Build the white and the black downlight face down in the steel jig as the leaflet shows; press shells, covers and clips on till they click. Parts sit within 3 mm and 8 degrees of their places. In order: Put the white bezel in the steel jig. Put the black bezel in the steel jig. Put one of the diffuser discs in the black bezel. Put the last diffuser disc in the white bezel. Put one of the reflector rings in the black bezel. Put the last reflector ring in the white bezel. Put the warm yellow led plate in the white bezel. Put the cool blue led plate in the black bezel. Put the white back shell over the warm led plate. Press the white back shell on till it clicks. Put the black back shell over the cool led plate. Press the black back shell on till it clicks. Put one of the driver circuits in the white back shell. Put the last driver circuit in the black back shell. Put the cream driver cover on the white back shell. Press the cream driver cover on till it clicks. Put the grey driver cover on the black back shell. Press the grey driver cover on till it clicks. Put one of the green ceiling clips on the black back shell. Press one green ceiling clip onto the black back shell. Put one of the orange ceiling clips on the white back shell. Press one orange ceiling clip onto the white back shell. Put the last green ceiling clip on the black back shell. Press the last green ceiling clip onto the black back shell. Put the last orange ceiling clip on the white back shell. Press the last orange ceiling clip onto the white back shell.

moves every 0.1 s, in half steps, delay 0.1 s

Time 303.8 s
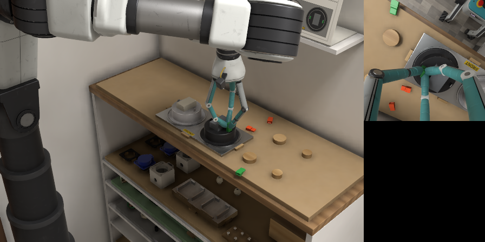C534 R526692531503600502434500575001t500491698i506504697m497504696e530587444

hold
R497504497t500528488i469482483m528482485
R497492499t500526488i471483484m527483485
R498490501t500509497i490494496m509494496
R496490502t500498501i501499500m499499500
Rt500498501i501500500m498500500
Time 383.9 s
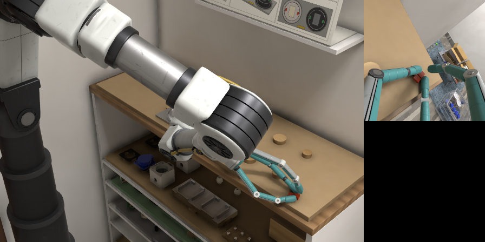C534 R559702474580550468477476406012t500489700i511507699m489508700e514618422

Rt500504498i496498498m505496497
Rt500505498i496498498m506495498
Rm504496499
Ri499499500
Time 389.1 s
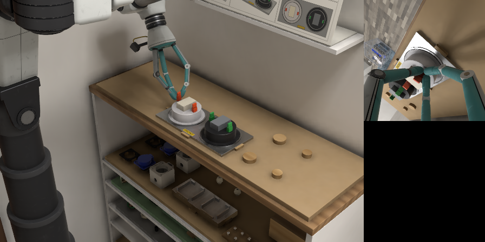C534 R492693571526583451567521571003t500491699i505503698m494508698e504591530

R499502498t500504499i499500500m502495499
hold
hold
Rt500503499i501500500m501495499
Rt500498499i505502501m497498500
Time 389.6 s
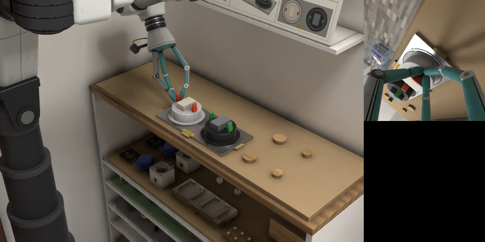C534 R492694571526584451567521571003t500492699i505503698m493508699e504592530

Rt500493500i508505502m493500501
Rt500492500i509505501m492501501
Rt500492501m493502501
Rt500494501m497501500
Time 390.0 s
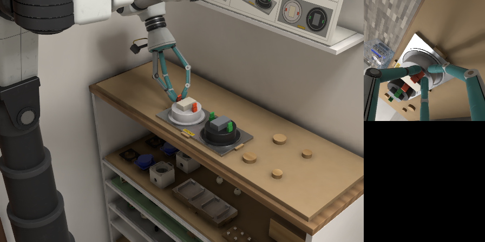C534 R492694571526583451567521571018t500485699i513508699m486508699e504592530

R498492501t500499500
R496478502t500501500m501500500
R497472499503498503500
R499476494510492508500
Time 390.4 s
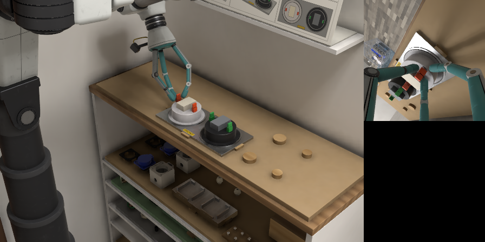C534 R492693571526584451567521571022t500482699i515508699m485509699e505592530

R501484488521484517500
R506490484530478524500e568472417
R507492481536472527500
R506494480540470530500
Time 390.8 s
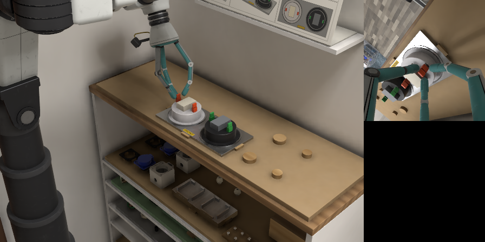C534 R493691570521591465558517580021t500483699i515508699m485509700e513587522

R504494480540470530500
R505494482537472529500
R505496487533476525500
R504496489524482520500
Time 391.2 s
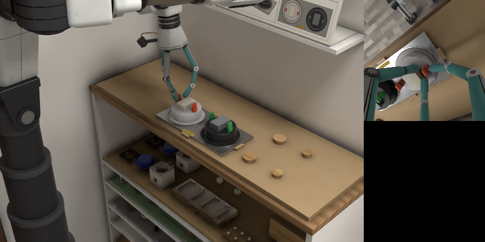C534 R494691569508599490540506591021t500483699i515508699m485509700e525586501

R501498493516488512500
R497498499508494507500
Rt500505500i497498501m504497500
R496498502
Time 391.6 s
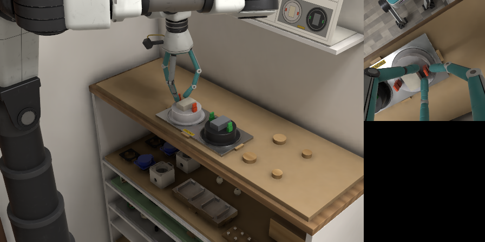C534 R494691568500600500533500594021t500483699i515508699m486509700e528587490

Rt500505500i496498500m504497500
Rt500505500i495497500m504498500
Rt500502499i496498499m503499499
Rt500508497i489494496m511494496
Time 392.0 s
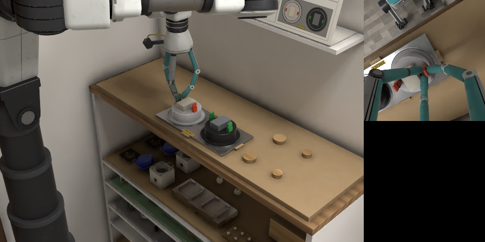C534 R494691568500600500533500594008t500490699i510505700m491505700e528587490

Rt500515494i481489491m519489491
Rt500518493i476486489m522488490
Rt500515494i475486488
Rm521490490
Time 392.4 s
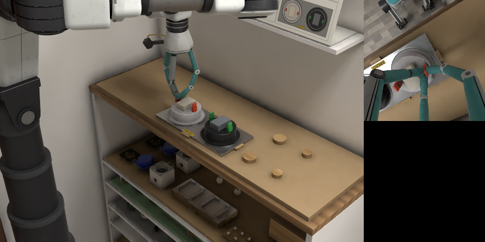C534 R494691568500600499534500594002t500494698i509504699m494503698e528587490

hold
hold
R495498498506494493500t500514494m522490490
R494498496508490490500
R492498497508490490500
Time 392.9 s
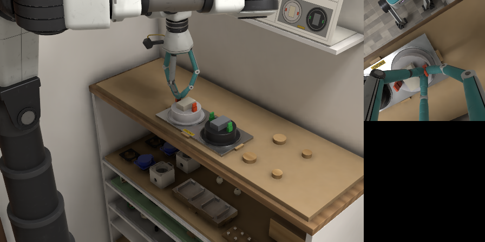C534 R494691568501600500533499594002t500494698i508504699m494503698e529587489

R495500498t500513495i476487489m521492490
R496506500
R497514499
R497520497
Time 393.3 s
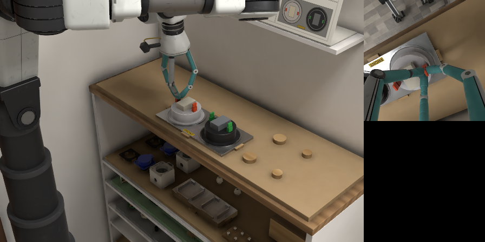C534 R494691568505600504529494596001t500495697i509504699m495502698e529588488

R496524495
R496524495
Rt500514495i477488490m520489490
hold
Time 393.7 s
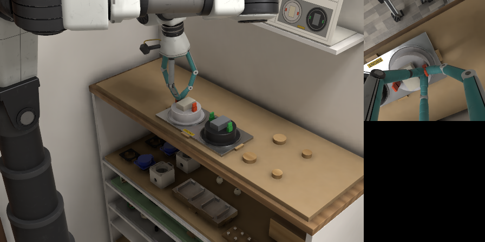C534 R494692568506600505528493596000t500495697i508504698m495502698e529589488

hold
R497508497t500521490i469483484m529484484e501494502
R497496499t500522490i468482483m530484483
R496492500t500514494i476487489m521489489
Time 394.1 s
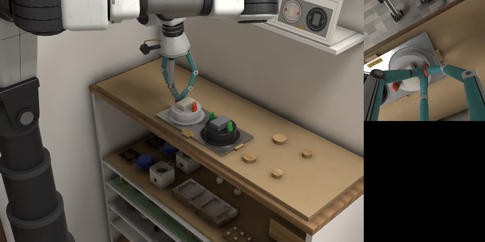C534 R494692568505600505528493596000t500495697i508504698m495502698e529588488

R496492500t500498500i494498498m503499498
Rt500487502i506505501m490506501
Rt500486503i508506502m488508502
Rt500487502i509506501m488509502
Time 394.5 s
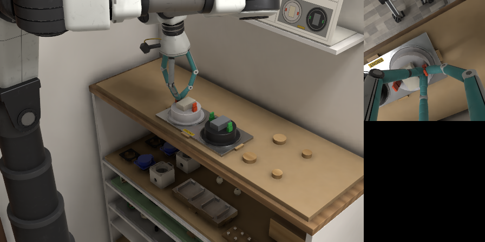C534 R494691568505600504529495596005t500491697i510505698m493502697e529587488

Rt500496501i504503501m495504501
Rt500499500i501500500m500501500
Ri499499500m501499500
Rm501499500
hold
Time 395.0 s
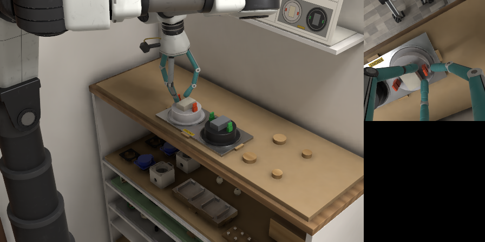C534 R494691568505600504529495596026t500481699i517510700m483510699e529587489

hold
hold
hold
R497500499t500500501
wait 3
R501470493
R507444481t500499500
R524438450
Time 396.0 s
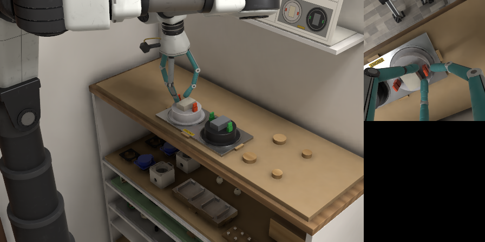C534 R494690568505600504529495596025t500482700i517510700m483510699e529586488

R539454412
R552468387e516474370
R557476378t500498500i502501500m498501500e509478358
R557476378t500492500i507504500m493504500e500478353
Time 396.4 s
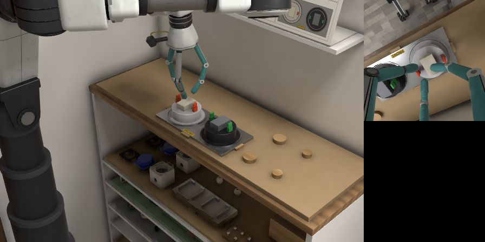C534 R500681556505600504529494596025t500481700i517510700m483510699e532581472

R555478379t500487500i511507500m489507500
R555478379t500484499i514508500m486508500
R555478379i511506500m489506500
R556478376t500494500
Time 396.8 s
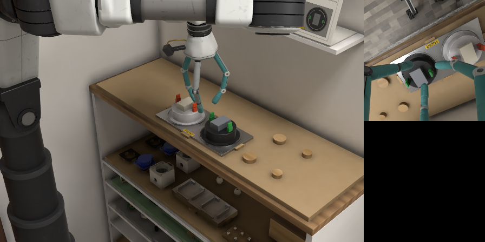C534 R511678534505600505528494596051t500467700i528516700m473516700e531578447

R557478378e446494355
R557478378
R555478379
R553480380
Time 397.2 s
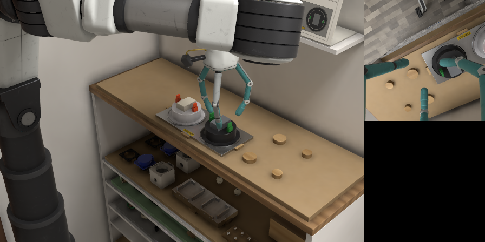C534 R522674513505600505528494596065t500461700i534519700m466519699e523578421

R552478387
R545482405
R532486429
R517490460
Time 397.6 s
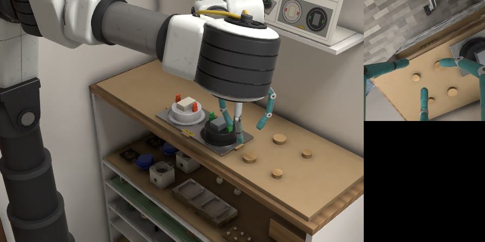C534 R531671493505600505529494596065t500461700i534519700m466519699e510580402

R507494481
hold
hold
hold
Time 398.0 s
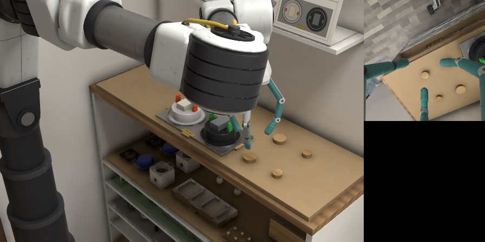C534 R534670488505600504528494596065t500461700i534519700m466519699e507581398

R496498502500500500500
hold
hold
hold
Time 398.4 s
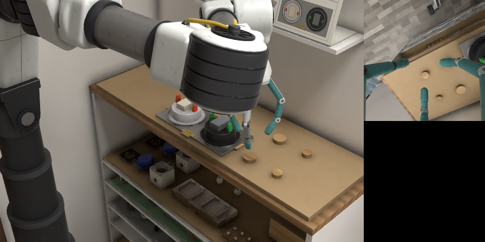C534 R534670488505600504528495596065t500461700i534519700m466519699e507581398

hold
hold
hold
hold
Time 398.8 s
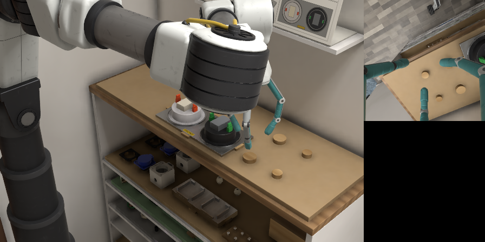C534 R534670488505600504528495596065t500461700i534519700m466519699e507581398

done
